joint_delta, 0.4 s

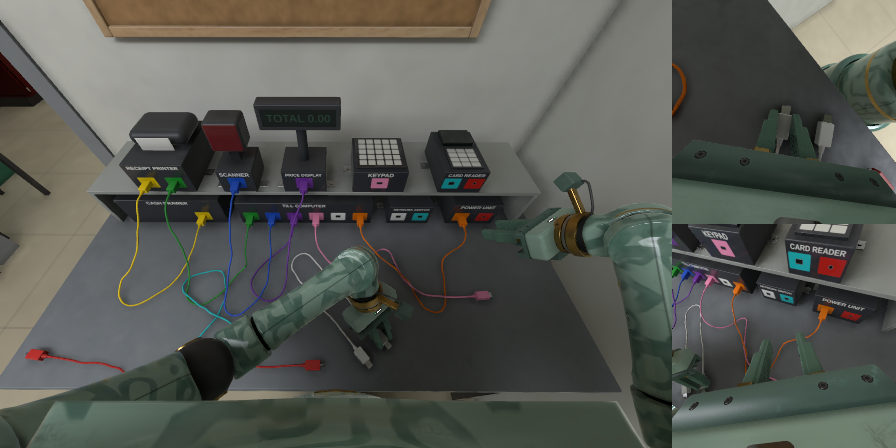R joints -1 32 17 123 85 -98 7, 431 -331 194, 58 36 -73, 53 -85 1, 34. L joints 25 -4 -55 81 82 -112 -46, 262 -104 16, -39 -32 -87, -63 77 -1, 18. Torso joints 400. Base. Head 0 53. Camera 120 0 628, 60 0 -80, 0 -100 0

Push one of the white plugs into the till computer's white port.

L507506498531523474541482 B500500500
